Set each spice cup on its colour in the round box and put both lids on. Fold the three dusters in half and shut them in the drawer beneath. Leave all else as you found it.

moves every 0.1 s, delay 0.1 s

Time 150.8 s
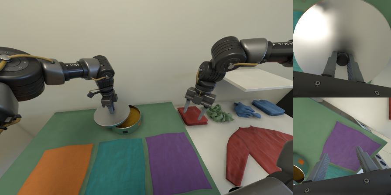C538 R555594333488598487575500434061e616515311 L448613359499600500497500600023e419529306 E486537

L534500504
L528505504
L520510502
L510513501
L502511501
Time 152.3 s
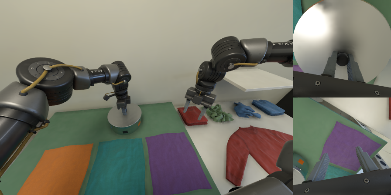C538 R555594333488598487575500434061e616515311 L465619362500600500496500600023e433535310 E486537

L500503499
L500502499
L500502500
L500503500
L500504500
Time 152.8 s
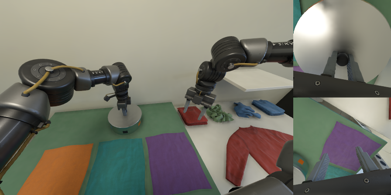C538 R555594333488598487575500434061e616515312 L465620362500600500496500600023e433536310 E486537

L500504500
L500499500
hold
hold
hold
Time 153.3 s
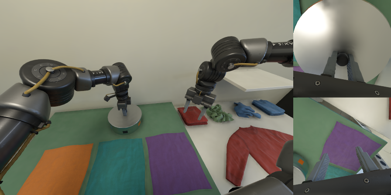C538 R555594333488598487575500434061e616515311 L465621362500600500496500600023e434536310 E486537

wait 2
L500500499
L500503499
L500506499
L500507499
L500506499
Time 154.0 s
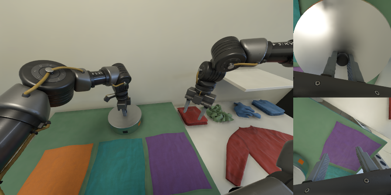C538 R555594333488598487575500434061e616515312 L465622362500600500496500600023e433537310 E486537

L501505500
L501505500
L502504499
L501505499
L501505499
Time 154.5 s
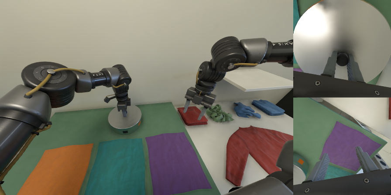C538 R555594333488598487575500434061e616515312 L464623362500600500496500600023e433538310 E486537

L501506500
hold
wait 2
L502508500
L502511500
L501514500
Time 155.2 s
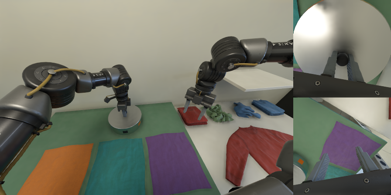C537 R555594333488598487575500434061e616515312 L464623362500600500496500600023e433538311 E486537

L501516500
L501517500
L501518499
hold
L501519500
hold
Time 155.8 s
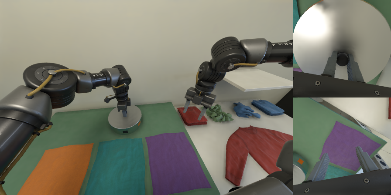C537 R555594333488598487575500434061e616515313 L464623363500600501496499600023e433539311 E486537

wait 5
L501520499
hold
hold
L501519500
hold
hold
L500509501
L501515500
L502516499
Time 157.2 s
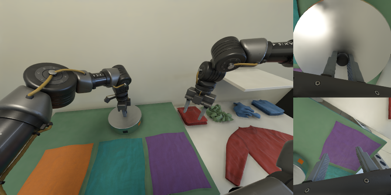C537 R555594333488598487575500434061e616515312 L464623363500600501496499600023e433538311 E486537

hold
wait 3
L501514499
L501511499
L501509500
L501507500
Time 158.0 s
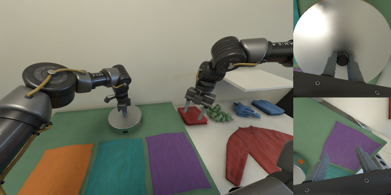C537 R555594333488598487575500434061e616515312 L464623362500600501496499600023e433538311 E486537

L501506500
L501505500
L501504500
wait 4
L501503499
L501501499
L501500500
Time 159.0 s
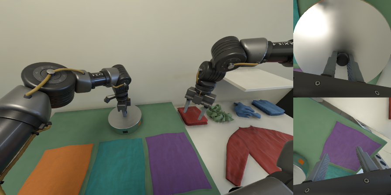C538 R555594333488598487575500434061e616515312 L464623362500600500496500600023e433538310 E486537

L501499500
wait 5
L501498499
hold
L501497499
hold
hold
hold
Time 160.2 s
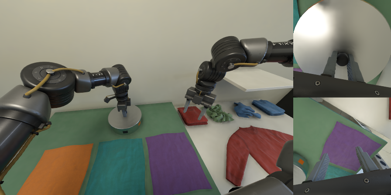C538 R555594333488598487575500434061e617515311 L464623362500600500496500600023e433538310 E486537

hold
L501499500500500500527
L501500499
hold
hold
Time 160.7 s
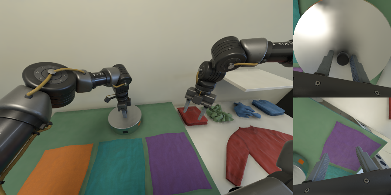C538 R555594333488598487575500434061e616515312 L465623362500600500496500600050e433538310 E486537

hold
hold
L500500500
L500496500
L500490500
L500480499501500500500
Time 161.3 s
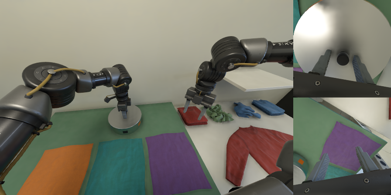C538 R555594333488598487575500434061e616515311 L465622362500600500496500600050e433538310 E486537

L500470498502500500500e496475493
L498468493505499500500e486468490
L497473487509497501500
L496481481512496501500
L496486480513495501500
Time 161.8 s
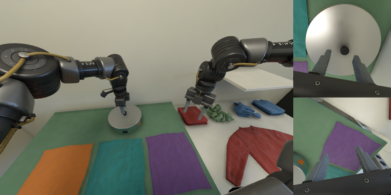C538 R555594333488598487575500434061e616515311 L464609359499600507494493600050e427526306 E486537

L497491483512496501500
L498493487509497501500
L499496492506498500500
L500499496
hold
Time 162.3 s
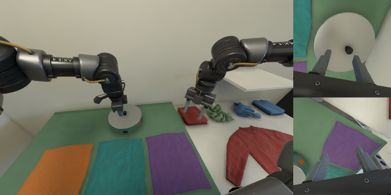C538 R555594333488598487575500434061e616515312 L463604351497596526488474596050e415520302 E486537

hold
L500500500
B498500500
B492500500
B483500500
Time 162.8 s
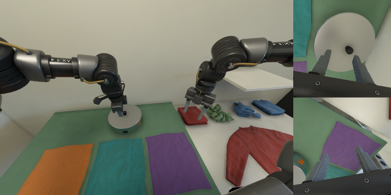C538 R555594333488598487575500434061e616515311 L463604351497596526487474596050e415520302 E486537

B473500500
B465500500
B457500500
B449500500
B444500501
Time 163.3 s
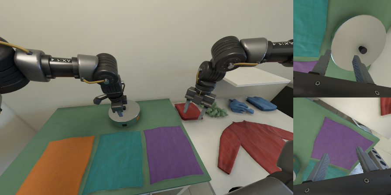C538 R555594333488598487575500434061e616515311 L463604351497597526487474596050e415520302 E486537

B439500501
B434500500
B430500500
B430500500
B427500500
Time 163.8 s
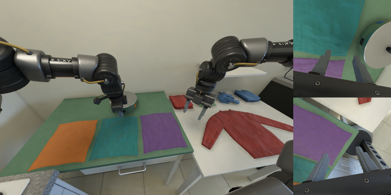C538 R555594333488598487575500434061e616515312 L463604351497596526488474596050e415520302 E486537

B428500500
B430500500
B434500500
B439500500
B444500500
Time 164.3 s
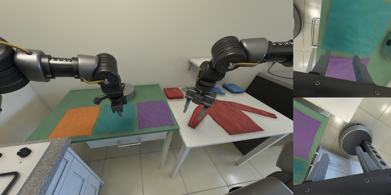C537 R555594333488598487575500434061e616515312 L463604351497596526488473596050e415520303 E486537

B451500500
B457500500
B465500500
B474500500
B483500500
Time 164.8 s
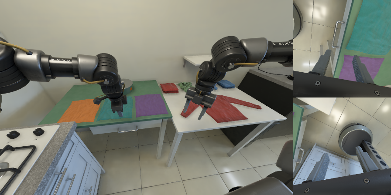C537 R555594333488598487575500434061e616515311 L463604351497596527488473596050e415520302 E486537

B492500500
hold
hold
hold
hold
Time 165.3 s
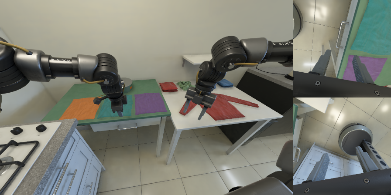C538 R555594333488598487575500434061e616515311 L463604351497596526487474596050e415520302 E486537

hold
hold
hold
hold
R500503500e500504500 L500503500e500504500
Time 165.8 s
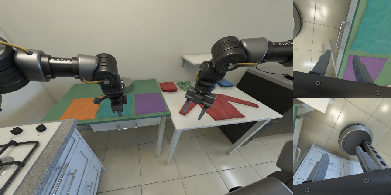C538 R555594333488598487575500434061e616515311 L463604351497596526487474596050e415520302 E486537

R500510499e500511500 L500510499e500511500
R500519500e500519500 L500519500e500519500
R500526500e500524501 L500526500e500524501
R500527501e500525502 L500527501e500525501
R500524500e500523501 L500525500e500523501
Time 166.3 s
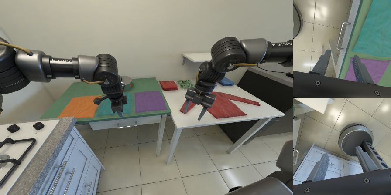C538 R555595333488598487575500434061e616515312 L463605351497596526487474596050e415521303 E486537

R500520500e500521500 L500521500e500521500
R500518499e500519499 L500517499e500519499
R500512499e500515498 L500511499e500515498
L499504500
hold
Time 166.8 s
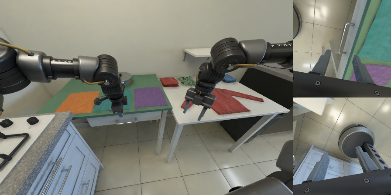C538 R555595333488598487575500434061e616515311 L463605351497596526488474596050e415520302 E486537

hold
hold
hold
E506502
E525508
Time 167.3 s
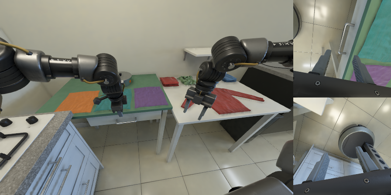C538 R555594333488598487575500434061e616515311 L463604351497596526487474596050e415520302 E486537

E546514
E555517
E542513
hold
hold
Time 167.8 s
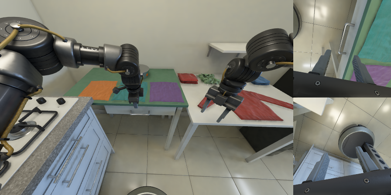C541 R574593320486598489561500421061e630514287 L487603356502596526506474596050e431519317 E497541

hold
hold
hold
hold
L501507501502500500480
L501515502505500500500
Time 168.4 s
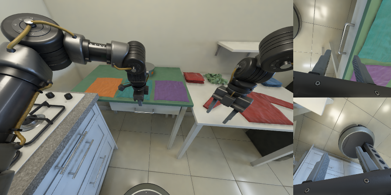C542 R577593318486598490558500419061e632514283 L491603356503596527509473596050e433519320 E499541

L502526504508500499500
L502534506511500499500
L503538506512500499500
L503539506512500499500e508525508
R500500500 L503538506512500499500e510526507
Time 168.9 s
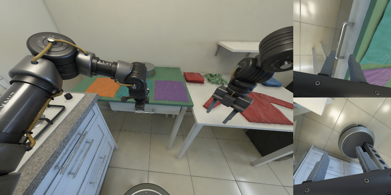C542 R577593318486598490558500419061e632514283 L493619359504591542509458590030e435528323 E499541

L502536506512500499500e512526506
L502529504510500499500e509524505
L501519503507500499500
L501510501
L500503500501500500500
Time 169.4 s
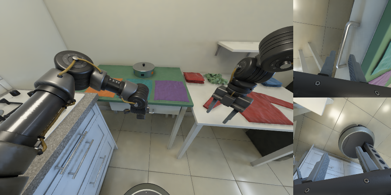C542 R577593318486598490558500419061e632514283 L494634361506582557508443582030e440540326 E499541

hold
hold
L499501501
L499503502
L500504503
L500505504
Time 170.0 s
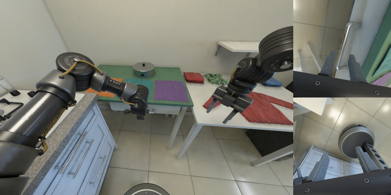C542 R577593318486598490558500419061e632514283 L494635362506582557508443582030e440542326 E499541

L500505503
L500505503
L500505503
L500505503
L500504503
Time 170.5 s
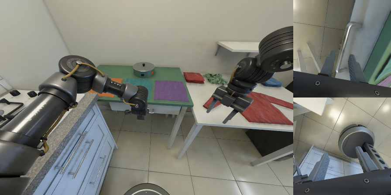C542 R577593318486598490558500419061e632514283 L494638364506582557508443582030e440544327 E499541

L500504504
L500505504
L500505503
L501505503
L500505503
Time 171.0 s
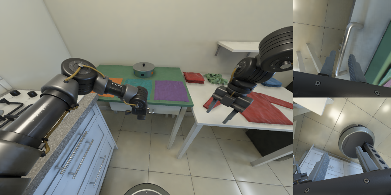C542 R577593318486598490558500419061e632514283 L494640366506582557508443582030e440546327 E499541

L500504503
L500504503
L500505503
L500505504501501500500
L500505504
